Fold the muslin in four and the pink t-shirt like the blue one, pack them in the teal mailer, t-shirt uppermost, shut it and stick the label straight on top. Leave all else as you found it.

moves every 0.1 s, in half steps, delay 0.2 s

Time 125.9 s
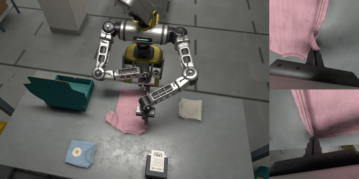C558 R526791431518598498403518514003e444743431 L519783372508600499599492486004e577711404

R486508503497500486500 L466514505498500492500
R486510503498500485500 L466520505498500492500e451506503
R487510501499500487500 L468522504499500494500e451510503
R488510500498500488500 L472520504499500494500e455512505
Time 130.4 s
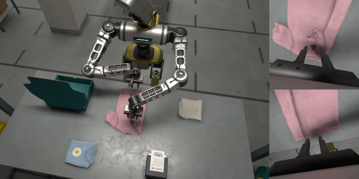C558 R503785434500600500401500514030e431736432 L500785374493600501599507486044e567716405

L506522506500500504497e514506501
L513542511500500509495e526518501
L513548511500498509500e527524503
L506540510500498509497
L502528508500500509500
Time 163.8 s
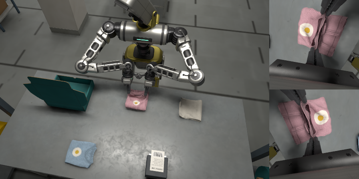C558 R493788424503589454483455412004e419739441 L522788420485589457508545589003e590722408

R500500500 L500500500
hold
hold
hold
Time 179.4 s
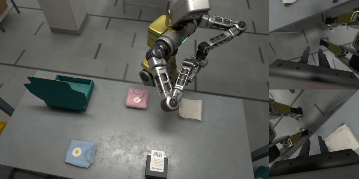C558 R591779438512599503576493435029e552735373 L615779466499599488424507564029e677714509

R519500425503482505500 L514500439502484503500
R519502429500484504500 L512502440501484502500
R520502431500484504503 L509502439499484503504
R520502434503484505500 L508502442500484504500
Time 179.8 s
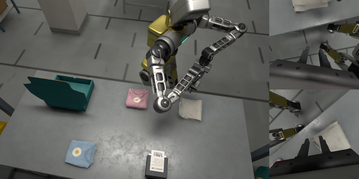C558 R595779422507600506583497445034e541728368 L618779453497599489416504555033e676714504

R519500436503484505500 L507500443500484504500
R518502439500482504500 L505500444500484504500
R519502441500482504503 L505502444499484503503
R519502445500484504500 L503502445499484503500
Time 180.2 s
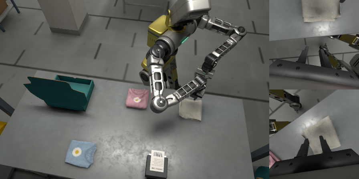C558 R600779406502600508590502457037e536724367 L620779438496599489410501543037e673716496

R519504448502484503500 L500502447499484503500
R521508451502486503500 L499506450500486504500
R522512453501488502500 L499512450502488503500
R523520455500488500500 L499522450501488502500
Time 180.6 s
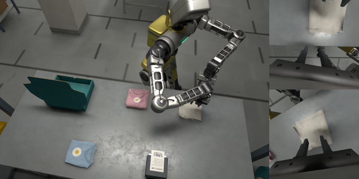C558 R604780394498599510594505467040e537723367 L620780427494599489405498532040e669718488

R521530456501488497500 L497528451501488502500e475510464
R521536460502488499500 L496534452501490502500
R522540462502488499500 L496538452501490502500
R521542465500488500500 L495544455501488502500
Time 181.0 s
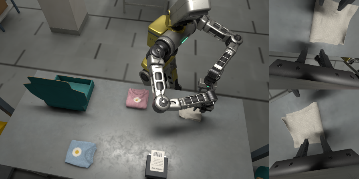C558 R609786385497599511597506476040e540725367 L620786416494599490403496524040e664720481

R519542469500490500500 L495542459501488502500
R512526481 L497526474
R506508494 L500508491
L500500500
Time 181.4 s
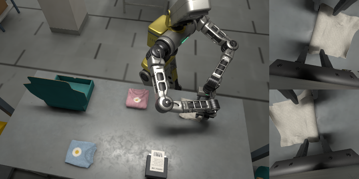C558 R613794379496599511598506483040e544728369 L619794408493599491402495517040e657725475

hold
R500502500
R499508498 L502508499
R500514500500498500497 L503514498500500500497
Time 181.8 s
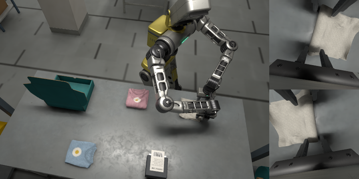C558 R613794379496599511598505483040e544728369 L619794408493599490402495517040e657725475

R500516500 L505518497
R500518500 L505518497
R500518500e505502501 L503518498501500502500
R501516502e505502501 L504516500
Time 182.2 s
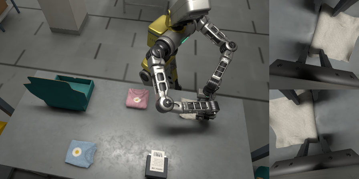C558 R613797378496599511599505484037e544729369 L620797407493599490402495517037e657727475

R502508499e504500500 L503510501
R500506500
hold
hold
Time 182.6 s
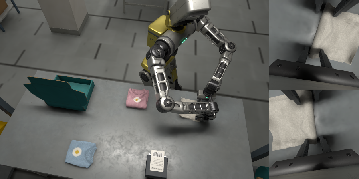C558 R613799378496599511599505484037e545729369 L620800407492599491402494517037e656729475

hold
R498504501 L502502499
R498508501 L501504497
R500508500 L499506498
R500508500
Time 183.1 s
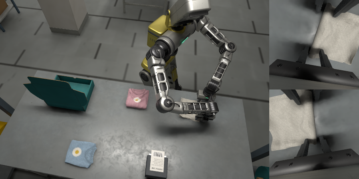C558 R613800379496599511599505484037e545730369 L621800407492599491402494517037e656729475

R500510500 L498504501
L500506500
R500508500501500502500 L500508500
hold
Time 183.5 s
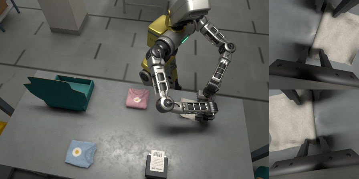C558 R613801379497599511599505484037e545730369 L620800407493599491402494517037e656729475

hold
hold
R500510500
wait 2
R498510501501500502495 L497508499500500500495
R497508502
R494508501501500502494 L494508501501500502494
R492508502502500503500 L494506501
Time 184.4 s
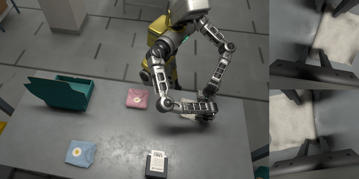C558 R613801379497599511599505484032e545730369 L620801407493599491402495517032e656729475

R492508502502500503495 L494506501501500502495
R490508503 L492508502
R489508501502500503495 L494508501501500502495
R489508501 L492508502
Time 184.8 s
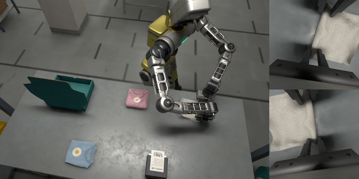C558 R613801379496599511598506484023e544730369 L619801407492599491402494517022e656729475

R491508500499500503495 L494508501501500502495
R489510501499500503500 L492508502
R491510500502500503495 L492508502501500502496
R491508500 L492508502
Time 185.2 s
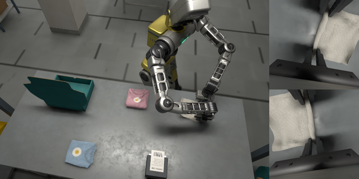C558 R611801379495599511598507484015e544730369 L618800407491599491402493517014e655730475

R491510500500500504495 L492508502502500503494
R489510501500500504495 L490508503500500504494
R489510501
R491510500502500503500 L495510503501500502500
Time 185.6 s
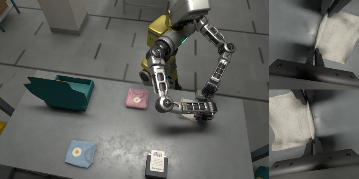C558 R610801379493599511598508484009e544730369 L617800407489599491402491517006e655730475

hold
L498508501
R495508499
L499508503503500501490
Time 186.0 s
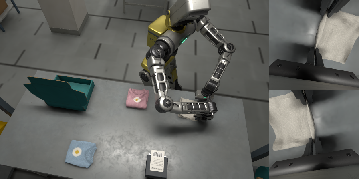C558 R610801380493599512598509484009e544730369 L616800407488599491402490517005e655730475

hold
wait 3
R495504499499502503500 L499504503501502497500
R495498496498504501500 L498498504501504497500
R496490493500506500500 L496490505501506497500
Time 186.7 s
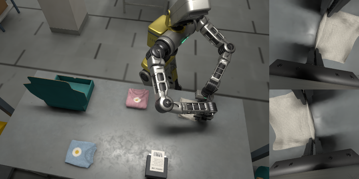C558 R610801380492599512598510484009e544730369 L616800408488599491402490517004e655730475

R497482495500506500500 L494484506501506497500
R493476495499504498500 L492478507502504496500
R489470497498504497500 L491472508501504495500
R483464498497504495500 L485466506
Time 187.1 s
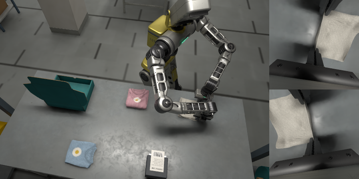C558 R609798380493599513598510481003e542729368 L615798408490599491402492521003e656728474

R478460499497504495500 L485462506500502496500
R477458499498504497500 L483458507500502496500
R477458499498506497500 L483458507501504495500
R479456500498506497500 L484458509501504495500
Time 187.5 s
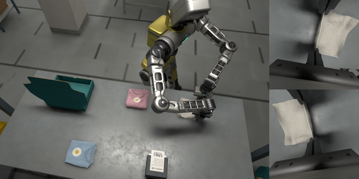C558 R605790380497599512597506478003e535725367 L612790409493599491403495522003e656724473

R479456500496506498500 L486458508501504497500
R479456503 L487458510501504497500e501472495
R477456504499504498500 L486456512501504497500e501468495
R480456505499506498500 L487456514501506497500
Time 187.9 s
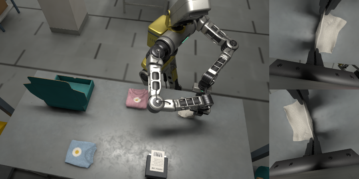C558 R601781382500599511597503475003e529721366 L609781410495599490403498525003e656719471

R482454505497506499500 L489456513
R488454507497506499500 L495456515501504497500
R492454507498506497500 L499454514501506497500
R499454510498510497500 L504454516500508496500
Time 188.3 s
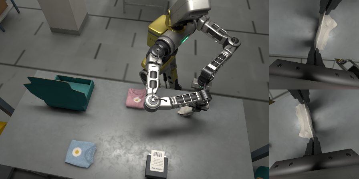C558 R597772384501599511596502472003e525718366 L606772412496599490404499528003e657714471

R504452511496512498500 L511452519500510496500
R508450518495512496500 L517450522499510494500
R513448523497512495500 L524450526500512493500
R513450527497514495500e519478496 L530452529500512493500
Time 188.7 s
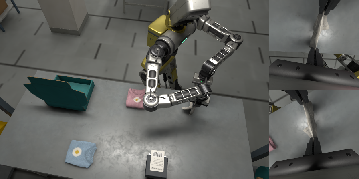C558 R597762387505599509594499465003e525715365 L607762415498599489406502534003e659708473

R514454529497514495500 L531454531500512496500e524466530
R515460531497514495500 L534460531499512494500e526472533
R518464531497512495500 L534464531499510494500e523480533
R520472530495512496500 L535474533499510494500e522484534
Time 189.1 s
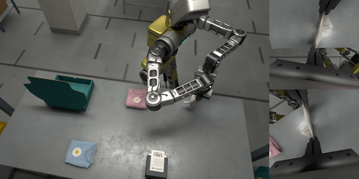C558 R600752394510599507590494457003e529710365 L613751420501599487409507542003e664702479

R521476532496514498500 L535478533500512496500
R522478534496514498500 L538478534500512496500
R524480534496512498500 L540480534499512494500
R527482535495512496500 L541482536499512494500
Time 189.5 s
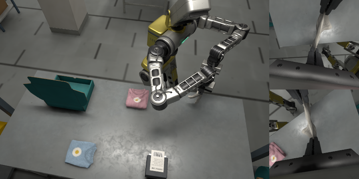C558 R605746401513599504585491449003e537709365 L620746426504599485413510549003e669699487

R530484536495514496500 L544482537500510496500
R532486539496514498500 L545486539500510496500
R534488540496514498500 L548490539499512494500
R535492542496512498500 L551492540497512495500
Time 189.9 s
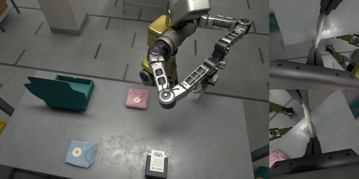C558 R611742410517599501580487441003e549706366 L628742433505598483418514555003e674699497

R534494540496512498500 L548494539498510497500
R521496525498508497500 L531496526501506497500
hold
hold
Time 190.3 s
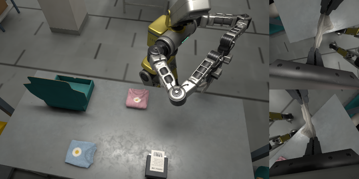C558 R618741418518598498575484436003e559705369 L637741440506598480422517561003e677700507

hold
L505500504
hold
hold
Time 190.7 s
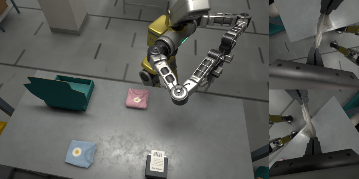C558 R619741419520598498574484435003e560705370 L638741441507598481423517562003e677700509

hold
hold
hold
hold
